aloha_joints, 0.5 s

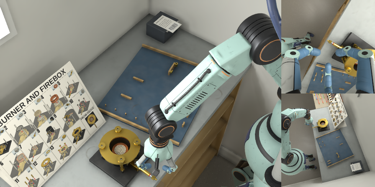R joints -57 28 104 -6 45 60, 264 414 128, 0 1 -100, 100 1 0, 43, tips 0 -30 133, 25 15 133, -26 15 133. Torso joints 308. Base. Camera -48 901 1229, 39 -49 -78, -79 -61 0
[-0.993, 0.487, 1.819, -0.106, 0.778, 1.054, 0.31, 0.000, -0.030, 0.133, 0.025, 0.015, 0.133, -0.026, 0.015, 0.133, 0.308, 0.000, 0.000, 0.000]

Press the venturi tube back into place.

[-0.787, 0.341, 1.981, -0.093, 0.746, 0.783, 0.31, 0.000, -0.030, 0.133, 0.026, 0.015, 0.132, -0.026, 0.015, 0.133, 0.308, 0.000, 0.000, 0.000]
